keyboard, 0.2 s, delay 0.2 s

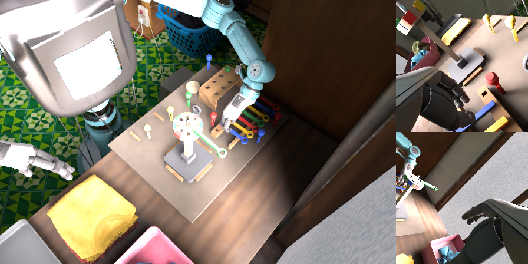R -327 638 285, 34 94 -4, 93 -34 -11, 96, tips 15 -12 123, 21 106 124, 4 106 125. L 130 905 597, 1 100 1, 67 -2 74, 18, tips 15 -31 125, 21 -63 126, 4 -63 125. Base. Camera 991, 1 85 53, 100 -2 0

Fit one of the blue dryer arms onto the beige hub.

L> f3
